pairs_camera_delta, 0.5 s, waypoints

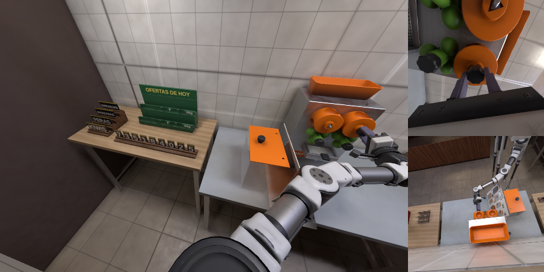R 718 -14 613, 26 -63 73, -45 -75 -48, 36. Base. Camera 713, 0 -76 -65

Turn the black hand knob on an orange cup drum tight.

position x=-1 y=+1 z=+1 rotation rx=+15.7 ry=-37.6 rz=+43.8 grip=-8 | base forward=+0 left=+0 turn_left=+0.0
